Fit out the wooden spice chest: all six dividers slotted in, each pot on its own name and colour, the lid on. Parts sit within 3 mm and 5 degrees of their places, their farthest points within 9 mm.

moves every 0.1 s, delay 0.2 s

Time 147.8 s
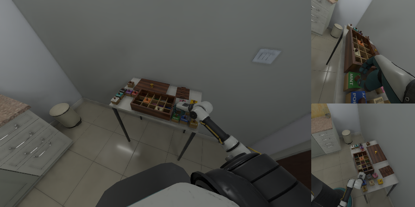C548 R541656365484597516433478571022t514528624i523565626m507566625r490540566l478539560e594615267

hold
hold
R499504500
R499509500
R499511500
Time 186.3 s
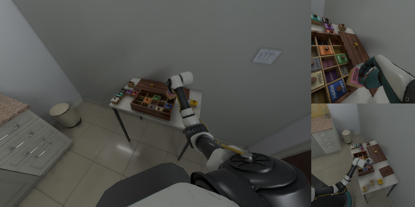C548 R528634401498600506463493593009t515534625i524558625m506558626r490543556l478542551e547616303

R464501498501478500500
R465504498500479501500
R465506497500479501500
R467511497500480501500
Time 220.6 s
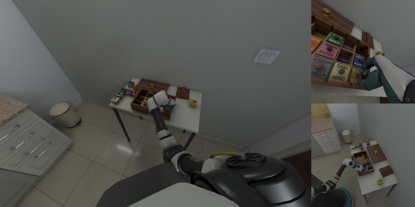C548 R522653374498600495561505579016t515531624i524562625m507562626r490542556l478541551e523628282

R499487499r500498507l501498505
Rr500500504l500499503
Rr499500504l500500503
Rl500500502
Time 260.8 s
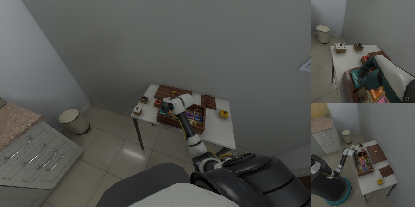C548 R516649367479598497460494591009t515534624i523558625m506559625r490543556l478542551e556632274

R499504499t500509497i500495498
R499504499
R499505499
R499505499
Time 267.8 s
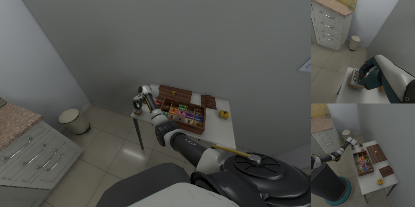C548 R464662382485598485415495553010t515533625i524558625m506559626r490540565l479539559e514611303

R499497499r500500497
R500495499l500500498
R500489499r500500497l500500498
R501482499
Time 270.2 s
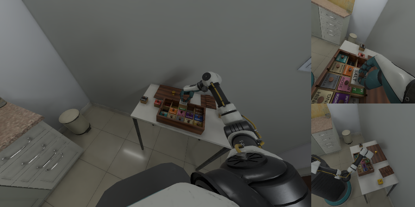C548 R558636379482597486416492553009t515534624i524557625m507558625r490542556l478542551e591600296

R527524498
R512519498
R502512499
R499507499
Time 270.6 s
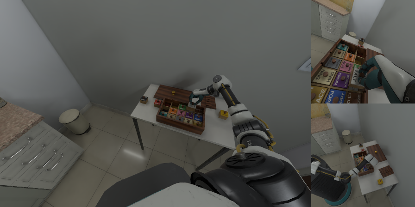C548 R571645378481597487416491554009t515534624i524557625m507558625r490542556l478542551e594598295

hold
R499500498
Rt502513496r500501499
hold
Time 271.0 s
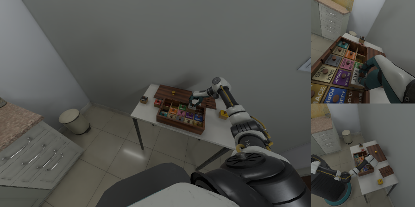C548 R571647378482597487416492554009t515534624i524557625m507558625r490542556l478542551e593599295

hold
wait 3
R498497499
hold
hold
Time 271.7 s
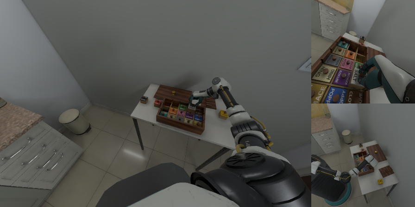C548 R571647378482597487416492554009t516534624i524557625m507558625r490543556l478542551e593599295

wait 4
R500499499
R500500501500499499500
R499502503500498498500
R499502504499498498500
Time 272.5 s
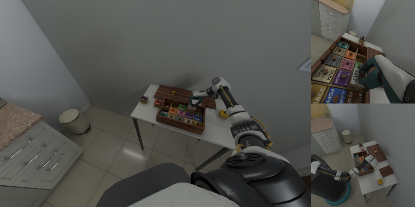C548 R571647379482597487416492554009t516534624i524557625m507558625r490543556l478542551e592599295

R499502503499498498500
R499502502
R499502500
R499503499
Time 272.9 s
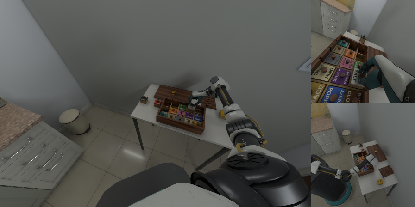C548 R571649380485598485414494551009t516534624i524557625m507558625r490543556l478542551e588600299

R499504498
R499504498
R500504498
R500504499
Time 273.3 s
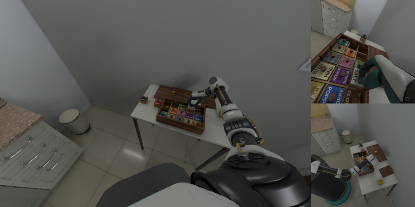C548 R571651380485598485414494551009t516534624i524557625m507558625r490543556l478542551e587601299

R499504499
R499504499
R499504498
R499504498
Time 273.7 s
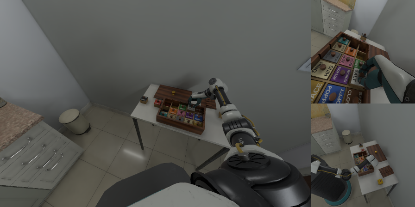C548 R571653381485598485414494551009t516534624i524557625m507558625r490543556l478542551e586601300

R499504498
R499504498
R499504499
R499504499
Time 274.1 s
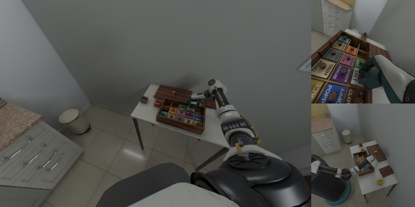C548 R571656380485598485414495551009t516534624i524557625m507558625r490543556l478542551e585602300

R499504499
R499504498
R499503498
R499501498
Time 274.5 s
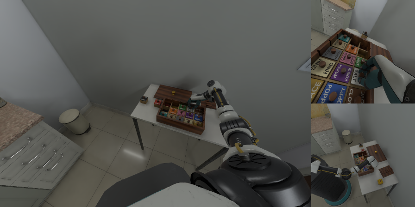C548 R571658381485598485414495551009t516534624i524557625m507558625r490543556l478542551e584603300

hold
hold
Rt501509498i499496499m499496499
R500498498t500503500i500499500m500499500
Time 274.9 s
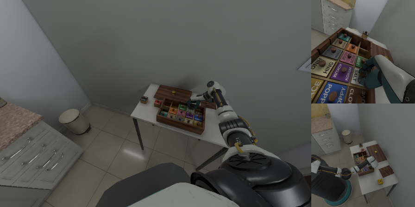C548 R571659381485598485414494551009t516534625i524558626m506558626r490543556l478542551e584603301

Rt500499500i500501500m500501500
Rt500497500i500503500m500503500
Rt500496499i500503499m500503499
hold
R499498499t500499500i500501500
Rt500501500i500502500m500501500r500499502l500499501
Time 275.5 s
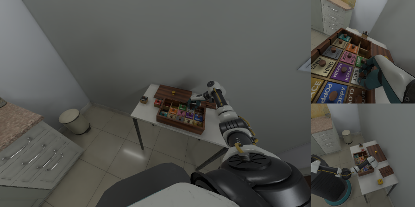C548 R571659380485598485414495551016t515530624i524561625m507561625r490543556l478542551e584603300

Rr500498506l501498505
R499496498t500498500i499504500m500503500r500499504l500498503
R499493498i499503500r500499507l501498505
R500487499500501500500l500499504
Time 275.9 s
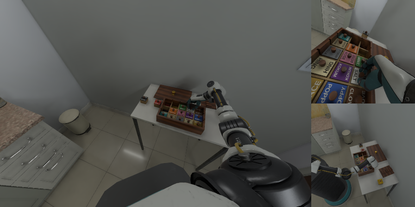C548 R571659381485598485414495551017t515530624i524563625m507563625r490541559l478541554e584603300

R502479501501503500500r500499505l501499504
R507475505501508500500
R515477509502514500500
R520482512502519500500l500500501
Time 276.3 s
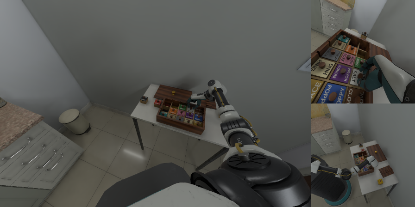C548 R572654381485598486416494553022t515528624i524565625m507565625r490540565l479539558e587601299

R522487513503521500500
R521490512503522500500
R521493511503522500500
R521494509502522499500
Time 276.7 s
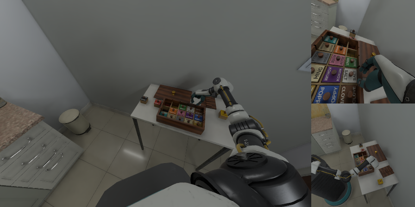C548 R579648387482598493431493572022t515528624i524565625m507565625r490540566l479539559e594598295

R521495508502521499500
R520496507503521499500
R520497506503521499500
R519497504503521498500
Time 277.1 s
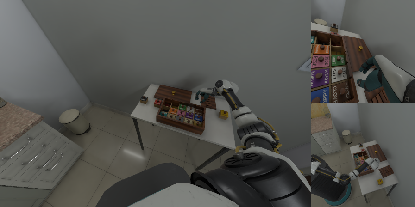C548 R588647391482598501455491589022t515528624i524565625m507565625r490540566l479539560e599597290

R520497503502522498500
R519498502502522498500
R519498501502522499500
R518498500502522498500
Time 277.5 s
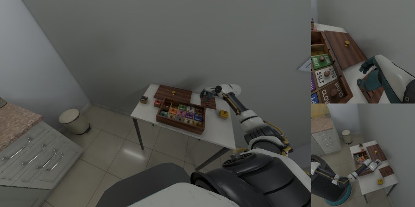C548 R596646393485599509482489598022t515528624i524565625m507565625r490540566l479539560e602596285

R519499499502522498500
R518499497502521498500
R518499496501522498500
R518498495501522498500
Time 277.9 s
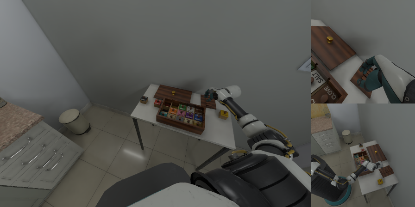C548 R604646394491599515511486598022t515528624i524565625m507565625r490540566l479539560e603598281

R518499494501522498500
R517499492501522498500
R517499491501522497500
R517500490500522497500
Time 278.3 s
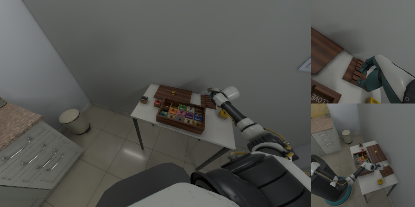C548 R612647392498598518539485591022t515528624i524565625m507565625r490540566l479539560e602600280

R517501489500522497500
R517500488500521498500
R517500487500521498500
R517501485500522497500
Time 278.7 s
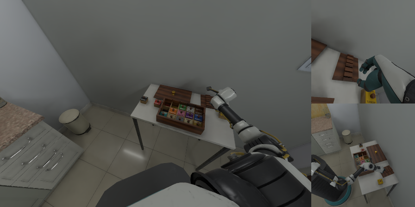C548 R619647389507598517563482576022t515528624i524565625m507565625r490540566l479539560e600603280

R517503484500522497500
R517504483499522497500
R516504482499521498500
R516506481499521498500
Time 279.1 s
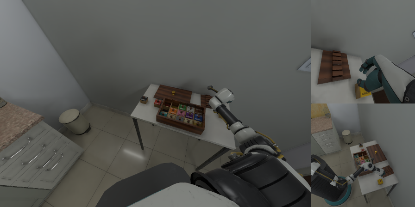C548 R627649383514598514582480554022t515528624i524565625m507565625r490540566l479539560e597606281

R516509480499521498500
R513511482499518498500
R509512486499512498500
R505510492499507499500
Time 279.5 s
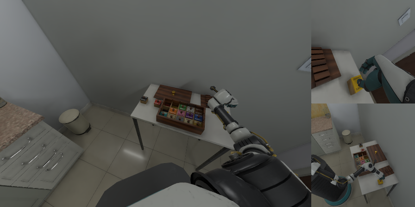C548 R634652376520598508593479530022t515528624i524565625m507565625r490540566l479539560e593609283

R502507496
hold
hold
R499498499
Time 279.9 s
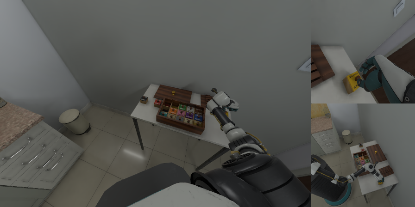C548 R636656373521598505595478521022t515528624i524565625m507565625r490540566l479539560e591610284

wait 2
R499503499500501499500
R498508498
R498511498
R498509499
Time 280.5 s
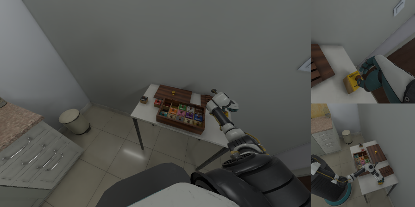C548 R636658373522597505595477521022t515528624i524565625m507565625r490540566l479539560e590611284

R499505499
R499501499
hold
hold
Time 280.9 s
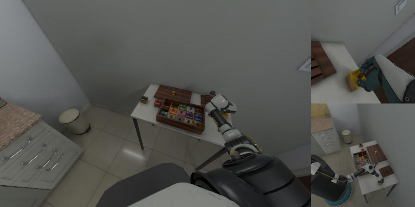C548 R636661372522597505595477521022t515528624i524565625m507565625r490540566l479539560e588612284

hold
R499499499t500505500i500496500m500495500
hold
Ri500496500
Rt500504500i500495500m500495500
Rt500504500m500495500
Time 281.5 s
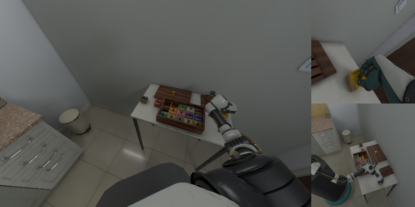C548 R635661372522597505595477521015t515532624i524562625m507561625r490540566l479539560e588612284

Rt500499500i500497500m499500500
Rt500504499i500499499m499499499
Rt500509497i499497499m499497498r500500498l500501498
Rt501511497m500496498r500500497l501500497
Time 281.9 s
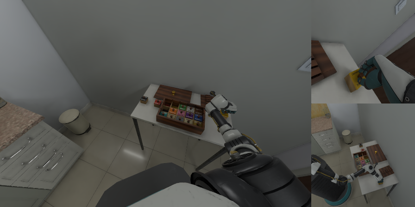C548 R635661372522597505595477521012t515532625i524560626m506559625r490540566l479539560e588612284

Rt501507498i499497499m500497499l501501497
Rt501507498i499495498m500496498r500500497l501501497
Rm500496499r500500497
R499495499l500500498
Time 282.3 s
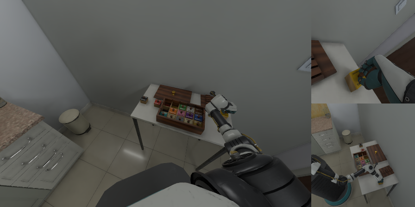C548 R635661372522597505595477521010t515534624i524560625m506559625r490540563l479540556e588612284

R499491499t501508498r500500497l500500498
R499486500
R495477500r500501497l500501498
R490464501l500501498
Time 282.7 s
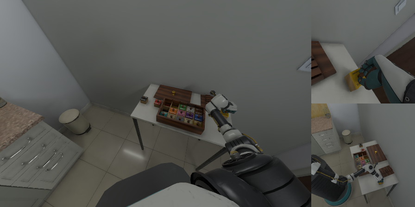C548 R635659372522597505595477521010t515534624i523560625m506558625r490540559l479540554e589612284

R480456502500499500500t501510497m500496498
R467453505t501511497i499495499r499501499l500501499
R455458506r499501499l500501499
R447466508499500501500i499494498
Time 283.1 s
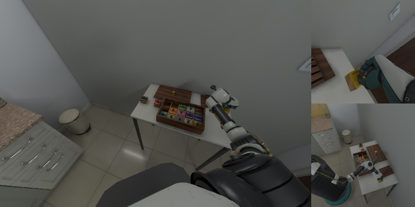C548 R628645374522597505595477522010t515534624i523560625m506558625r490541557l478541552e592609284

R441475510499499501500r500501499
R438482511
R438488510500499501500
R438492509500499501500
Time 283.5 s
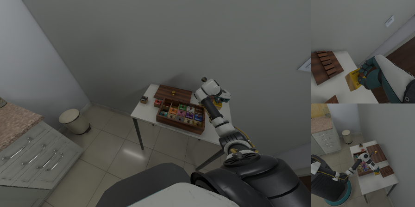C548 R607634377521598505595478523009t515534624i523559625m506558625r490542556l478542551e579614291

R438495509500499501500
R438497510500499501500
R436498510500499501500
R437499510
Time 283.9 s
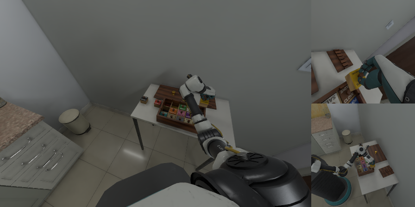C548 R583632381520598505595479524009t515534624i524559625m506558625r490542556l478542551e557619298

R438499509500499501500
R438499509500498501500
R439503509
R441512509500499501500
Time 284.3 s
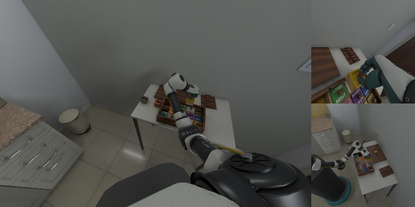C548 R559633385519598505595480525009t515534624i524559625m506558625r490542556l478542551e537618302

R453521507
R470528504500499501500
R488527500
R497520498
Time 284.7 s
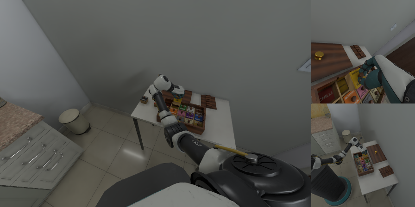C548 R541640389518598505595481526009t515534624i524559625m506558625r490542556l478542551e524615302

R500510498
R500504499
R499501499
hold
